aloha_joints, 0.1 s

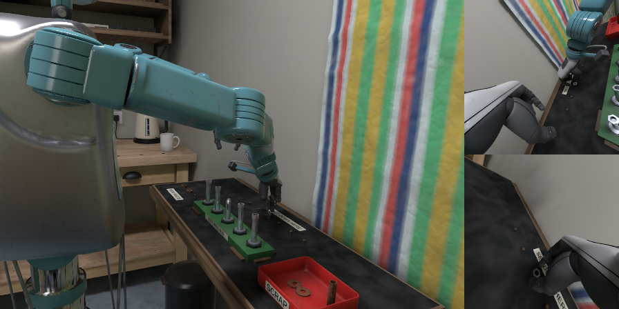R joints 82 2 -112 56 64 -33 45, 583 39 38, 0 0 -100, 86 52 0, 14, tips 15 27 124, 15 68 125, 7 44 74. L joints 111 53 -118 106 79 -40 28, 523 219 204, 0 0 -100, -86 51 0, 25, tips 15 -19 124, 15 -74 126, 6 -44 74. Torso joints 380. Base. Camera 37 -815 422, 43 88 -21, 90 -43 4
[1.942, 0.932, -2.060, 1.842, 1.376, -0.689, 0.492, 0.26, 0.015, -0.019, 0.124, 0.015, -0.074, 0.126, 0.006, -0.044, 0.074, 1.426, 0.027, -1.960, 0.980, 1.110, -0.581, 0.784, 0.15, 0.015, 0.027, 0.124, 0.015, 0.068, 0.125, 0.007, 0.044, 0.074, 0.380, 0.000, 0.000, 0.000]

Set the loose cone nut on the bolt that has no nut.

[1.941, 0.933, -2.060, 1.842, 1.377, -0.689, 0.492, 0.25, 0.015, -0.019, 0.124, 0.015, -0.074, 0.126, 0.006, -0.044, 0.074, 1.419, 0.024, -1.961, 0.972, 1.105, -0.577, 0.784, 0.14, 0.015, 0.027, 0.124, 0.015, 0.068, 0.125, 0.006, 0.043, 0.074, 0.380, 0.000, 0.000, 0.000]
